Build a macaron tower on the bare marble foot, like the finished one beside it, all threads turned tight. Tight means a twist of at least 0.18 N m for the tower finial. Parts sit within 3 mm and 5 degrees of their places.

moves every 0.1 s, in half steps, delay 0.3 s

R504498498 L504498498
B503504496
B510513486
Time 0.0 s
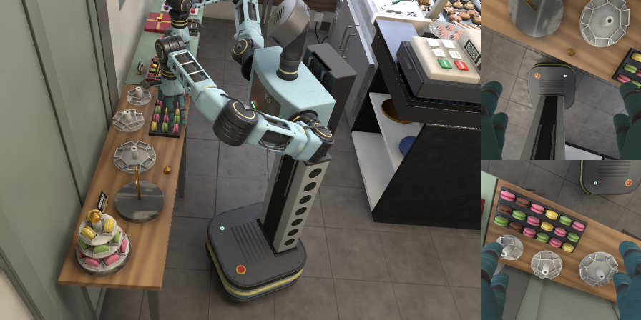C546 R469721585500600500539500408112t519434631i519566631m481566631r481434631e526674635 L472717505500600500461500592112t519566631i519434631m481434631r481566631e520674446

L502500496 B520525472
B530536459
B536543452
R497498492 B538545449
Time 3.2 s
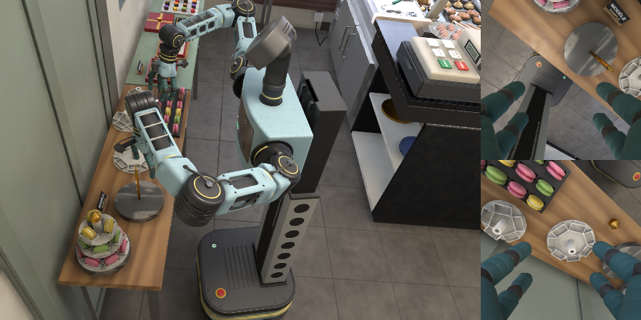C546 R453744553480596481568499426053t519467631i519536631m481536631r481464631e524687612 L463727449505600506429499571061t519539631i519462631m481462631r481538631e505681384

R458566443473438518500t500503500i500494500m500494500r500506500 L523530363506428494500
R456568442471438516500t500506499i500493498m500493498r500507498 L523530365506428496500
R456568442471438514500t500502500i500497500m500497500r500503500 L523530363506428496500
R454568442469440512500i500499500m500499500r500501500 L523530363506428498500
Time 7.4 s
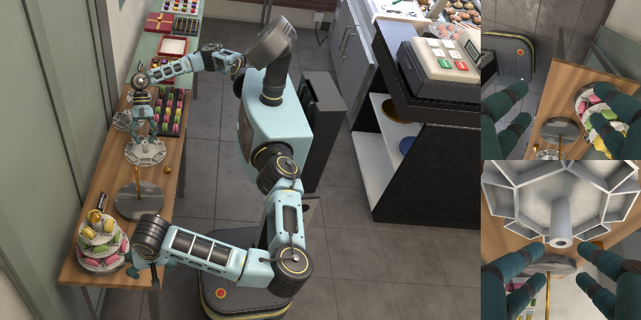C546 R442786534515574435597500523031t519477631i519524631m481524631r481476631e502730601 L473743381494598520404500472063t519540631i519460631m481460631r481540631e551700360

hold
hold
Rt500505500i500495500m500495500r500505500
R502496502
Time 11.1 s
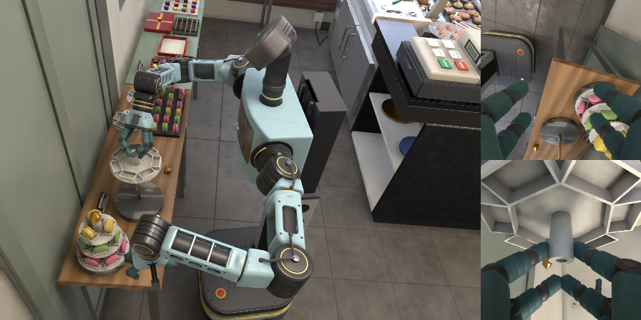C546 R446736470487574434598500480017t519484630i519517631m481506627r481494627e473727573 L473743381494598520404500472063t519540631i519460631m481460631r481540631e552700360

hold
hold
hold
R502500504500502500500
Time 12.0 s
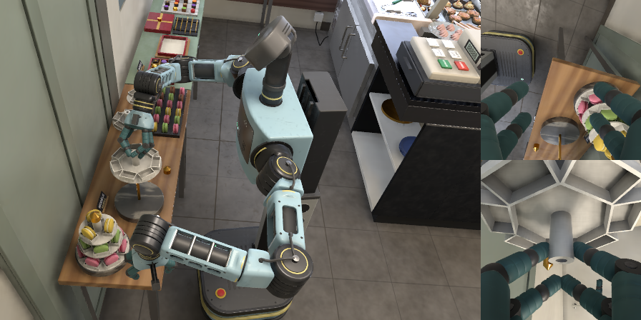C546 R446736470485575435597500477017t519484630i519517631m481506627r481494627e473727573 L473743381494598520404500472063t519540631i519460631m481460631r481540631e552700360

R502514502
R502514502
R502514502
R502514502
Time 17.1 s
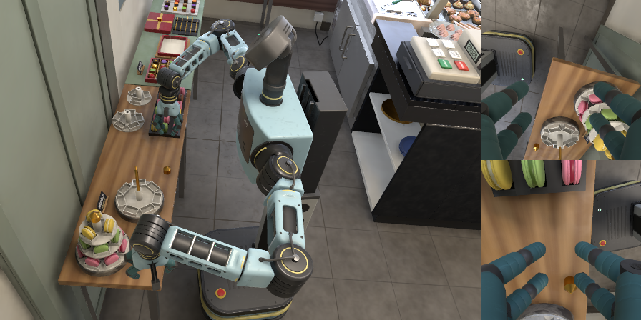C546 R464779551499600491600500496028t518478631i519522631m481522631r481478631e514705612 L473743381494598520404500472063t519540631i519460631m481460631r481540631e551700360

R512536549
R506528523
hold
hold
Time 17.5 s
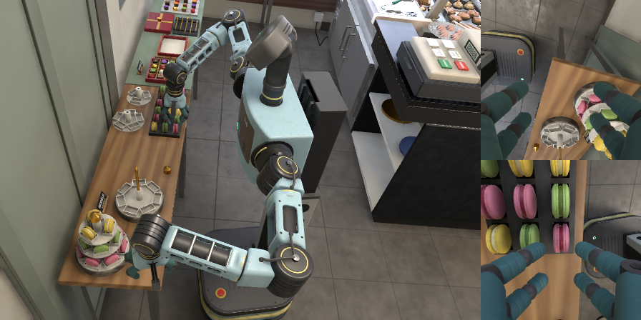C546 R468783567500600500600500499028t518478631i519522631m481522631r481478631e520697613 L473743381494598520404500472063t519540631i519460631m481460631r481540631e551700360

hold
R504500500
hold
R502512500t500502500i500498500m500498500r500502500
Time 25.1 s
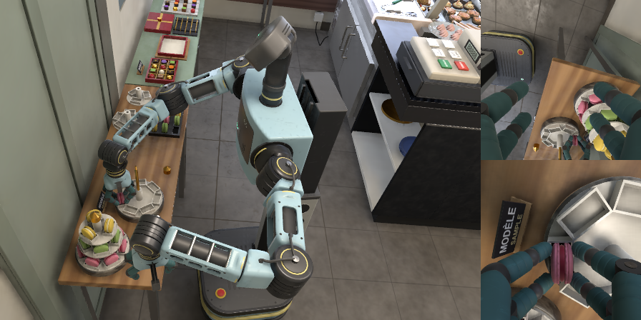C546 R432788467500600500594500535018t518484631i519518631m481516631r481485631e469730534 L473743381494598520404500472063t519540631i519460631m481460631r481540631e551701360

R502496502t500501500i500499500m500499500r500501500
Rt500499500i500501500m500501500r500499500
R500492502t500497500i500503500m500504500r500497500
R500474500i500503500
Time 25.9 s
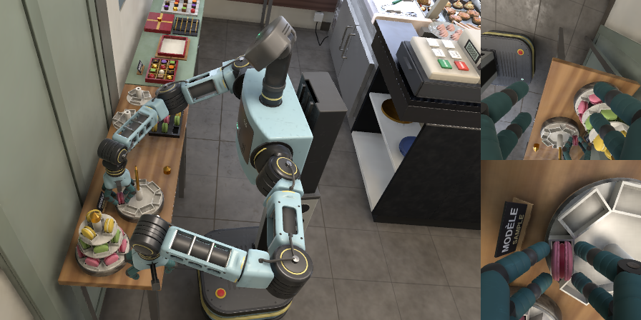C546 R432785467500600500594500535024t518481632i519521632m481520631r481482631e469729534 L473743381494598520404500472063t519540631i519460631m481460631r481540631e551701360

R464472547500502500500i500499500
R469482594500506500500r500499500
R476488630500510500500
R489494660500514500500
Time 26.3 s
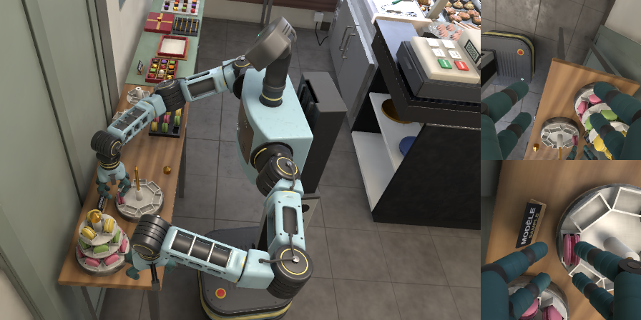C546 R427778468500600500594500535025t518480632i519521631m481520631r481480631e467725534 L473743381494598520404500472063t519540631i519460631m481460631r481540631e551701360

R502498673500516498500
R520502678500518498500e536516653
R530504677500520498500
R540506678500520498500
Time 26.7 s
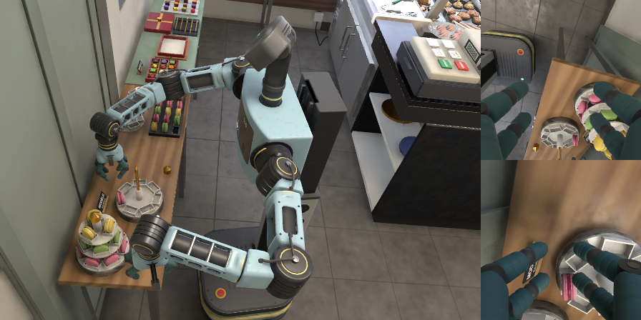C546 R424776491499600500596501529024t518480632i519520631m481520631r481480631e467726554 L473743381494598520404500472063t519540631i519460631m481460631r481540631e552701360

R544508676502520498500
R548508676502520498500
R550510674502520498500
R553510673500520498500
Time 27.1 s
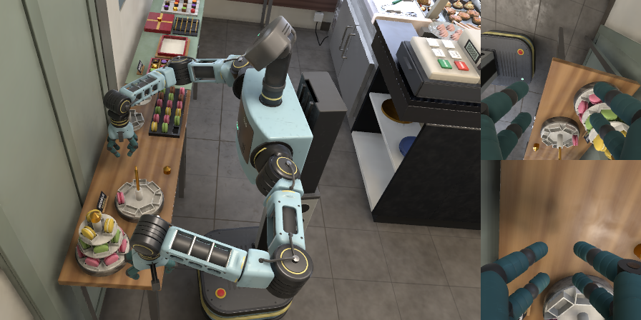C546 R429777519500600499598501518024t518480632i519520631m481520631r481480631e477727580 L473743381494598520404500472063t519540631i519460631m481460631r481540631e552701360

R553510673500520498500
R553510673500518498500
R551510671502516498500
R548514656502512498500
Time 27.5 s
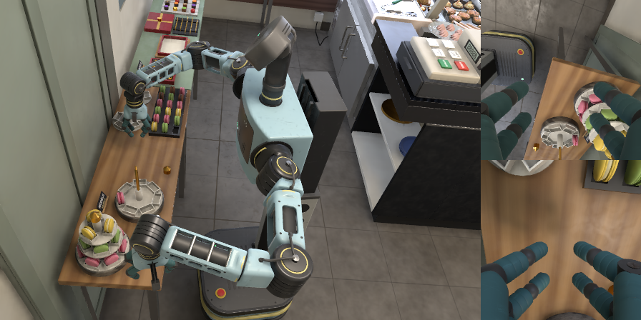C546 R436779547500600499600500507024t518480632i519520631m481520631r481480631e493721600 L473743381494598520404500472063t519540631i519460631m481460631r481540631e551701360

R542518634
R531528597500504500500
R519534560
R510528529
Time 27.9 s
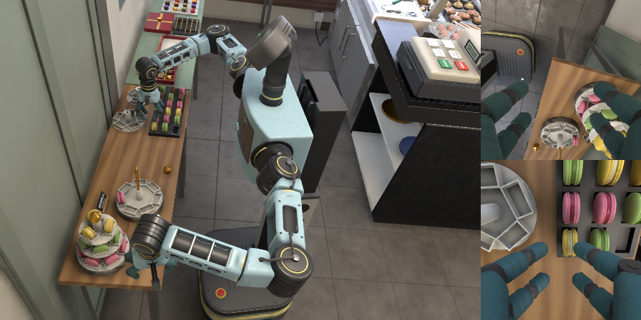C546 R444781573500600499600500500024t518480632i519520631m481520631r481480631e509709610 L473743381494598520404500472063t519540631i519460631m481460631r481540631e551701360

hold
hold
hold
hold
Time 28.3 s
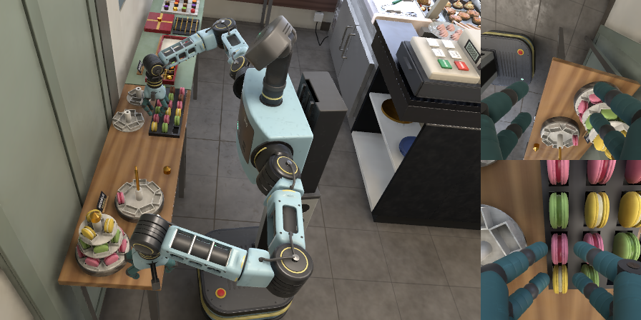C546 R446786581500600499600500499024t518480632i519520631m481520631r481480631e512707611 L473743381494598520404500472063t519540631i519460631m481460631r481540631e551700360

hold
hold
R502498496
hold
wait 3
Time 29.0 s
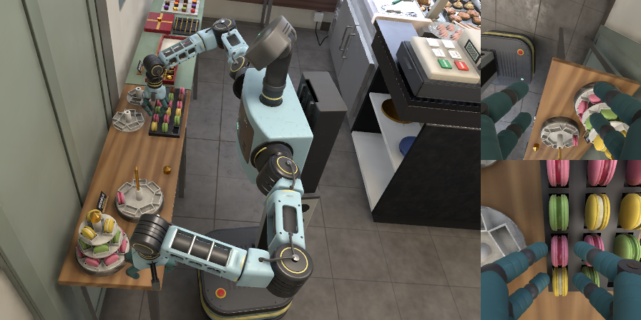C546 R446786580500600499600500499024t518480632i519520631m481520631r481480631e512707611 L473743381494598520404500472063t519540631i519460631m481460631r481540631e551700360

R500520500502500500500
R498540500
R498554500
R500550500
R500534500
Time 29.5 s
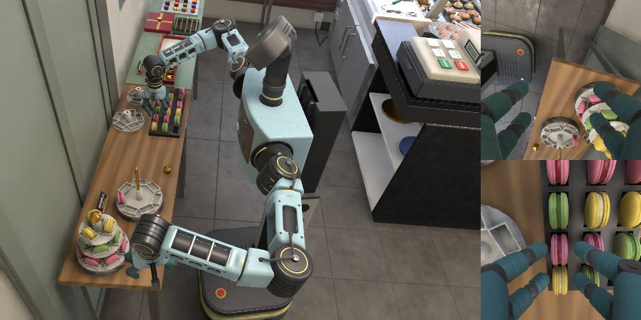C546 R446787580500600500600500499024t518480632i519520631m481520631r481480631e511708611 L473743381494598520404500472063t519540631i519460631m481460631r481540631e551700360

R502516500
hold
hold
hold
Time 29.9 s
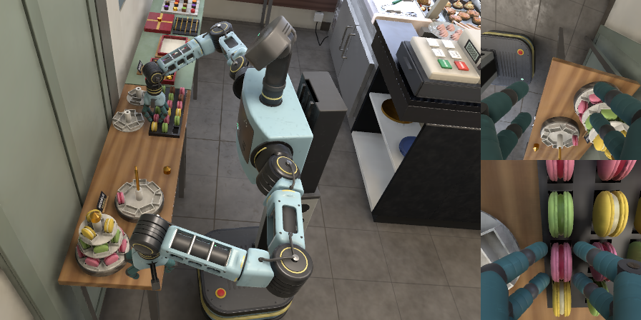C546 R446795580501600500600499499024t518480632i519520631m481520631r481480631e510711610 L473743381494598520404500472063t519540631i519460631m481460631r481540631e551701360

hold
Rt500506499i500495500m500495500r500505500
R502496500
Rt500506500i500495500r500505500
R502494500t500501500i500499500m500499500r500501500
R500492500t500503499i500494498m500496498r500505498
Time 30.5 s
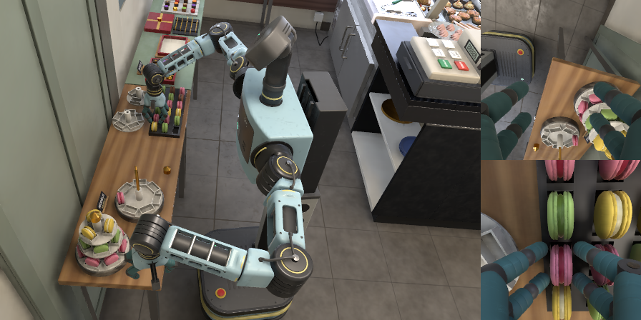C546 R446795580500600500600500499020t518482631i519519631m481518631r481482631e510711610 L473743381494598520404500472063t519540631i519460631m481460631r481540631e551701360

R500488500
R502474500
R502456496i500495498m500496499r500503499
R497432484
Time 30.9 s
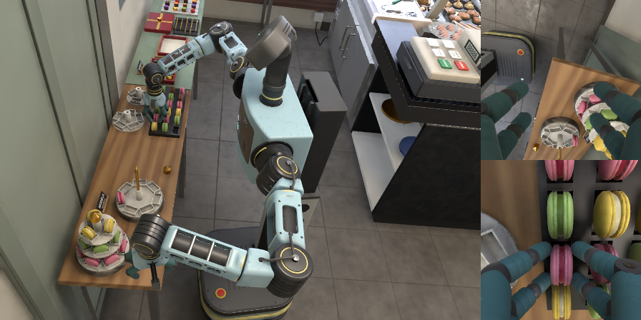C546 R446794580500600500600500499018t518484631i519518632m481517631r481483631e510711610 L473743381494598520404500472063t519540631i519460631m481460631r481540631e551701360

R491416461500502500500
R482412424500508500500
R473420390500514500500
R469438359500520500500e419552458
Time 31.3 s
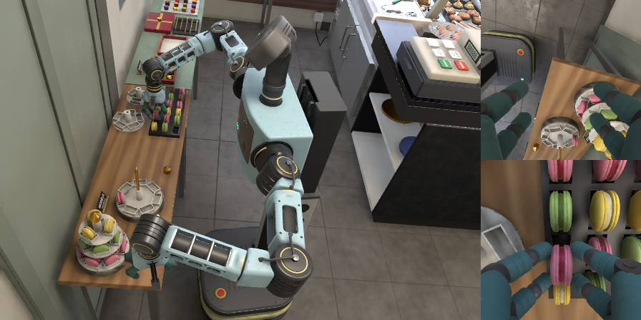C546 R445787579500600500600500499017t518484631i519517631m481517631r481483631e511708611 L473743381494598520404500472063t519540631i519460631m481460631r481540631e551700360

R466458343500526500500
R467476333500528500500
R469488331498530500500
R471496329498530500500
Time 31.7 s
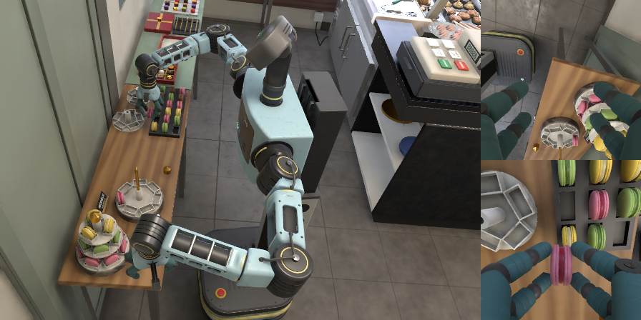C546 R441775561500600500600500491017t518484631i519517631m481517631r481483631e500715605 L473743381494598520404500472063t519540631i519460631m481460631r481540631e551700360

R473502329498530502500
R473508327500530502500
R475512328500530502500
R475516330500530502500
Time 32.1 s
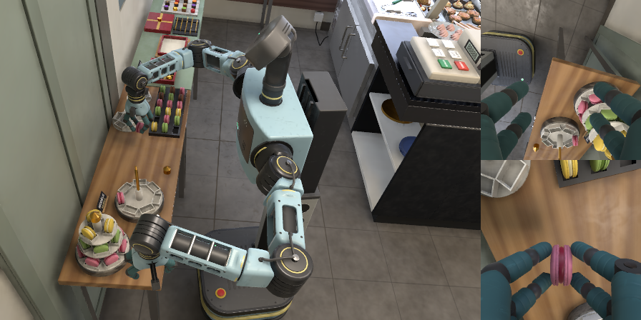C546 R435773534501600500597499474017t518484631i519517631m481517631r481483631e483725589 L473743381494598520404500472063t519540631i519460631m481460631r481540631e551700360

R479518332498528502500
R486522342498522502500
R497526359498514502500
R513526391
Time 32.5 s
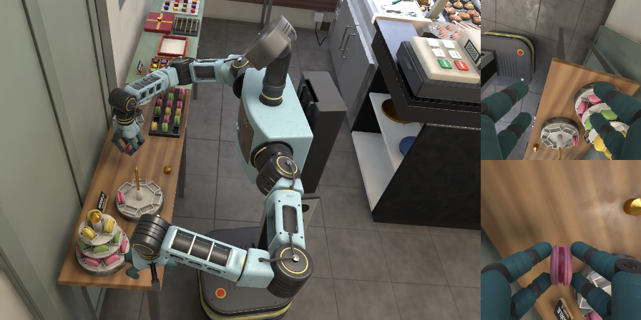C546 R431775506501600501591500458017t518484631i519517631m481517631r481483631e472730566 L473743381494598520404500472063t519540631i519460631m481460631r481540631e552700360

R526524426
R525518462
R517510485
hold
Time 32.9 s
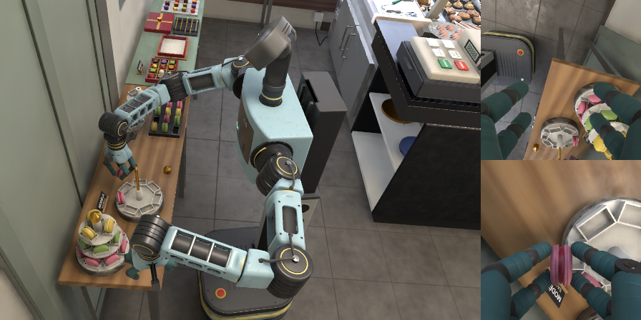C546 R431779483501600501587500451017t518484631i519517631m481517631r481483631e469731548 L473743381494598520404500472063t519540631i519460631m481460631r481540631e552700360

hold
hold
hold
hold
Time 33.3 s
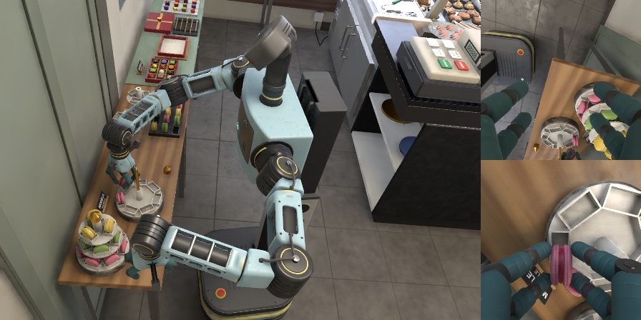C546 R433781480500600500587500451017t518484631i519517631m481517631r481483631e469732547 L473743381494598520404500472063t519540631i519460631m481460631r481540631e552700360

R502498504
R500498506
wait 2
R502500502
hold
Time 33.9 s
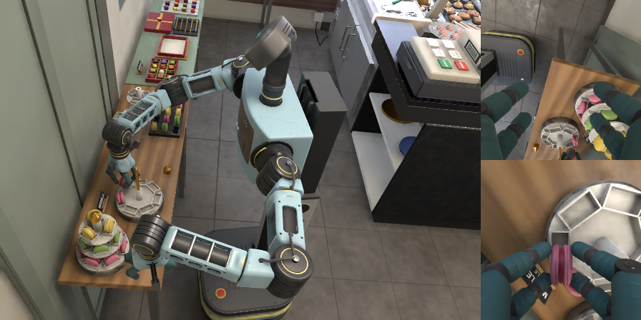C546 R433780480500600500587500451017t518484631i519517631m481517631r481483631e469732548 L473743381494598520404500472063t519540631i519460631m481460631r481540631e552700360

hold
R502512504500502500500
R504524506500504500500
R504534506
R504536504500504500500
R502530504
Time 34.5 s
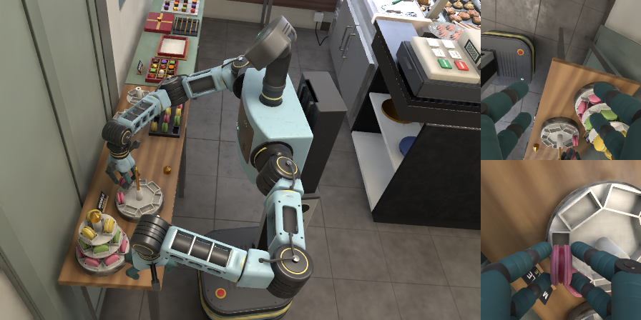C546 R433781480500600500587500451017t518484631i519517631m481517631r481483631e469733548 L473743381494598520404500472063t519540631i519460631m481460631r481540631e552700360

R502522502
hold
hold
hold
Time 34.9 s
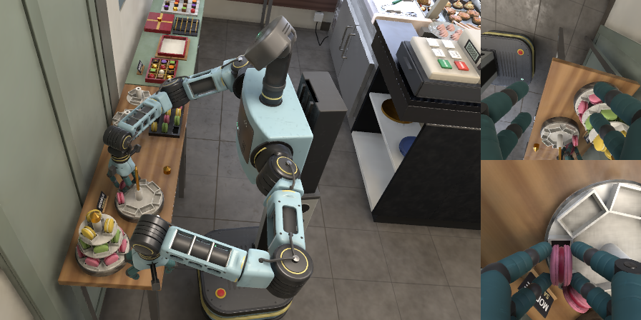C546 R433787481500600500586500449017t518484631i519517631m481517631r481483631e470734548 L473743381494598520404500472063t519540631i519460631m481460631r481540631e552700360

hold
Rt500502499i500497499m500498499r500503499
Rt500501500i500499500m500499500r500501500
R500496502t500499500i500501500m500501500r500499500
R500492502t500497500i500503500m500503500r500496500
R500474504t500497500m500503500
R498456506
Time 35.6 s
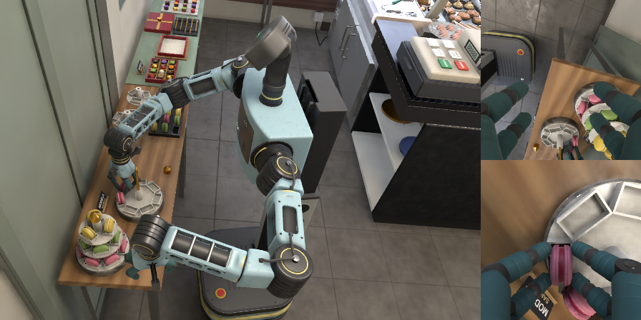C546 R433788481500600500586500449018t518484631i519518631m481517631r481483631e471735548 L473743381494598520404500472063t519540631i519460631m481460631r481540631e552700360

R487446513t500498500m500501500r500499500
R478446522
R480456545500498500500
R493468570500496500500
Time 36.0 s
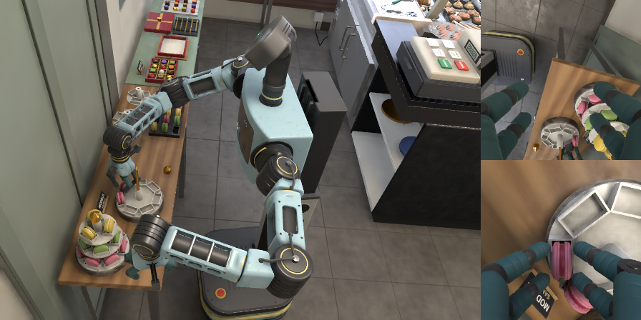C546 R433784481500600500586500449024t518481631i519520631m481520631r481480631e470733548 L473743381494598520404500472063t519540631i519460631m481460631r481540631e552700360

R512478605500490500500
R530486635500484500500
R542490656500476500500
R549496664500472500500
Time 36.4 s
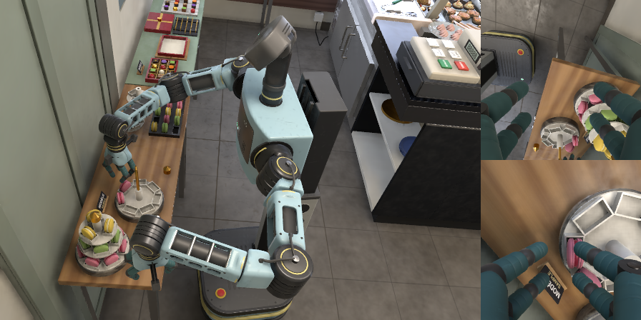C546 R430777488500600500587500450025t518479631i519521631m481520631r481480631e469730556 L473743381494598520404500472063t519540631i519460631m481460631r481540631e552700360

R553502667500470500500
R553506667502468498500
R553510667502468498500
R553512667502468498500
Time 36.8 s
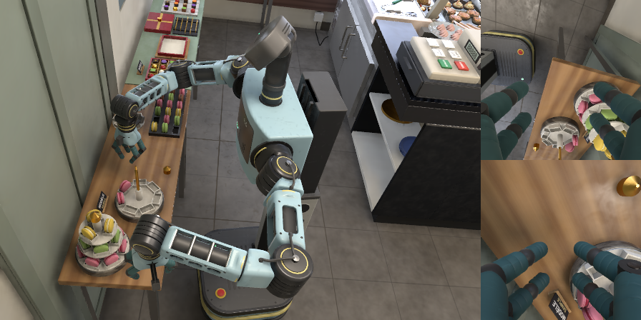C546 R436776512499600499592501461025t518479631i519521631m481520631r481480631e478729581 L473743381494598520404500472063t519540631i519460631m481460631r481540631e552700360

R553512667500468498500
R555512667500468498500
R553512667500470498500
R551514663502472498500
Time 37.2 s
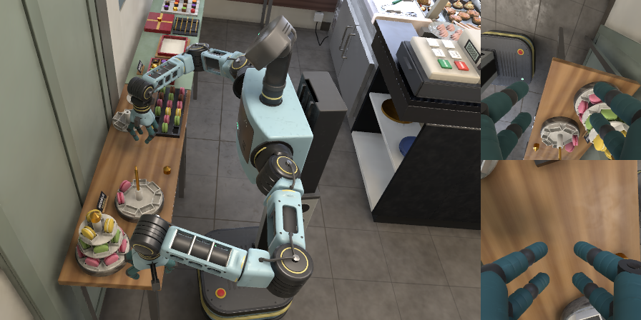C546 R444777539499600499598501478025t518479631i519521631m481520631r481480631e495720601 L473743381494598520404500472063t519540631i519460631m481460631r481540631e552700360

R547518646502480500500
R540522624502486500500
R529528587
R518534554
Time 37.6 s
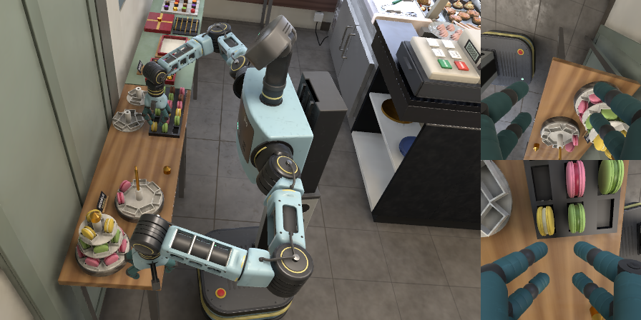C546 R452780566500600499600500495025t518479631i519521631m481520631r481480631e513705612 L473743381494598520404500472063t519540631i519460631m481460631r481540631e551700360

R508528525
hold
hold
hold
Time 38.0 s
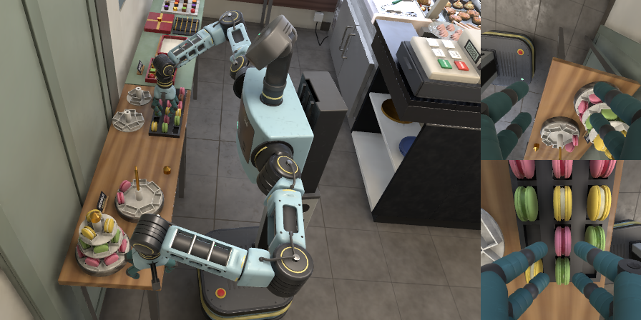C546 R456785580500600499600500499025t518479631i519521631m481520631r481480631e519699613 L473743381494598520404500472063t519540631i519460631m481460631r481540631e551700360

hold
hold
hold
R502500498
hold
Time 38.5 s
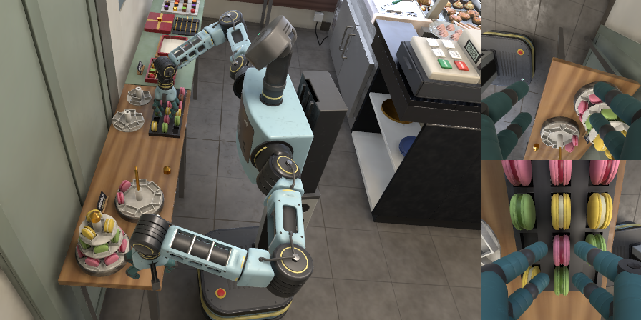C546 R457786580500600500600500499025t518479631i519521631m481520631r481480631e518699613 L473743381494598520404500472063t519540631i519460631m481460631r481540631e551700360

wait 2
R502520500
R504538500
R504550500
R502546500
R502532500
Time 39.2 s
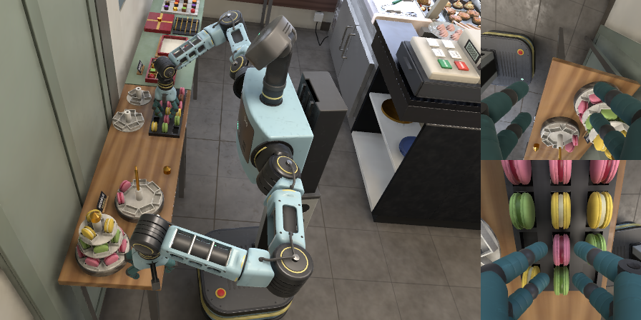C546 R457787580500600500600500499025t518479631i519521631m481520631r481480631e518700613 L473743381494598520404500472063t519540631i519460631m481460631r481540631e551700360

R502516500
hold
hold
hold
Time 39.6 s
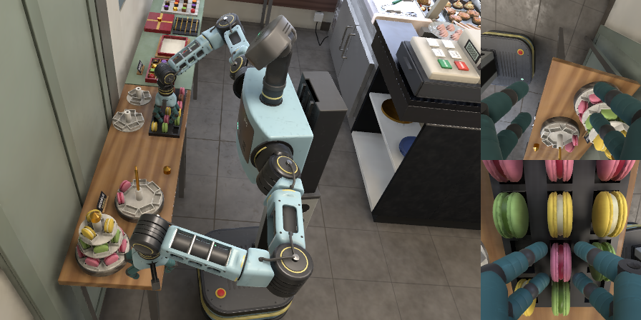C546 R457794580500600500600500499025t518479631i519521631m481520631r481480631e516703612 L473743381494598520404500472063t519540631i519460631m481460631r481540631e551700360

hold
Rt500505500i500495500m500495500r500505500
R502498500
R502496500t500505500i500495500r500505500
Rt500501500i500499500m500499500r500501500
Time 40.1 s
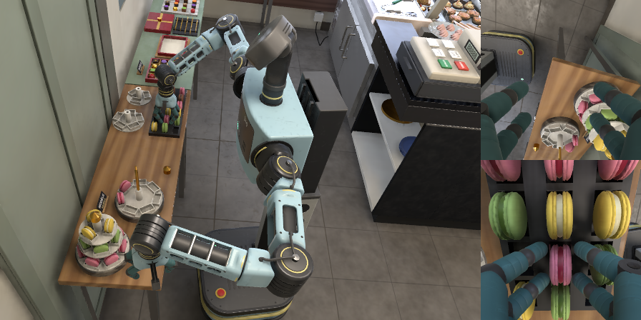C546 R457795580500600500600500499024t518480631i519520631m481519631r481480631e516703612 L473743381494598520404500472063t519540631i519460631m481460631r481540631e551700360

R500492500t500503498i500495498m500496498r500505498
R500488500m500495498
R500472498t500503499
R500456494
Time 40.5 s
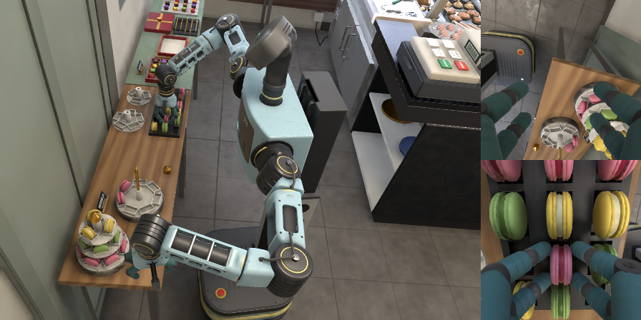C546 R457794580500600500600500499018t518483631i519518632m481517631r481483631e516703612 L473743381494598520404500472063t519540631i519460631m481460631r481540631e551700360

R494432477500498500500m500496499
R484418455500496500500r500504499
R468410417500488498500
R455414386500478498500
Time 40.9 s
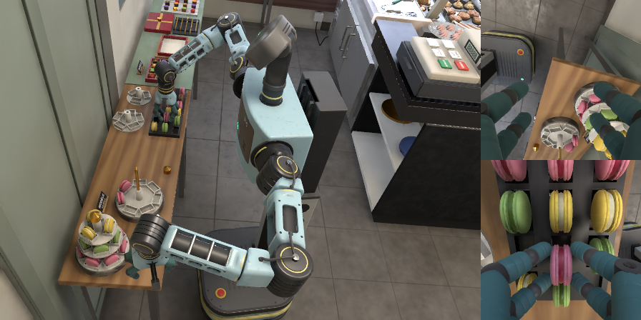C546 R456788579500600500600500499017t518484631i519517631m481517631r481483631e517701613 L473743381494598520404500472063t519540631i519460631m481460631r481540631e551700360

R447426361500466500500
R446440347500456500500e384590443
R447458337500448500500
R449470333500444500500
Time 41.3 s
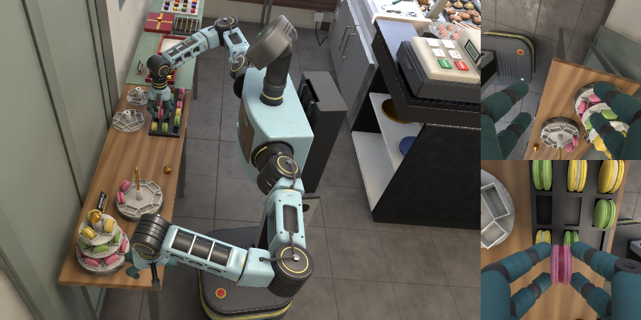C546 R450775563500600500600500509017t518484631i519517631m481517631r481483631e509708610 L473743381494598520404500472063t519540631i519460631m481460631r481540631e551700360

R451482330500444500500
R455490328500444502500
R457498328498442502500
R459502328498442502500
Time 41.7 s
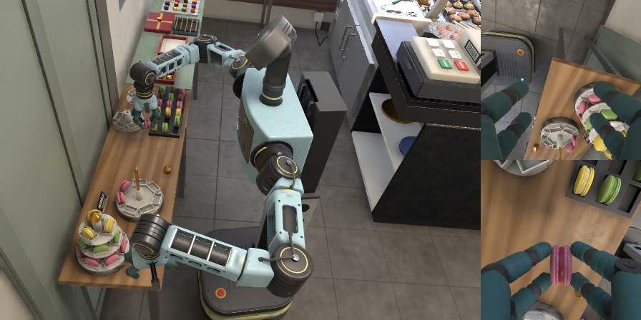C546 R441769537501600500593499538017t518484631i519517631m481517631r481483631e489722596 L473743381494598520404500472063t519540631i519460631m481460631r481540631e551700360

R461506328498442502500
R463510327498442502500
R465512327498444502500
R469514327498444502500
